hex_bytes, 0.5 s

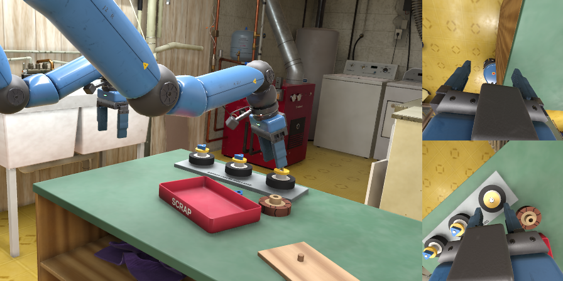R 186 294 1014, 31 94 14, 41 0 -91, 48. L -278 298 1215, 0 100 0, 72 0 -69, 94. Base. Camera 385, 2 25 97, 100 -8 0

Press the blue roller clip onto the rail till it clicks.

38D8198288008008007C6800800800800800800000800800800
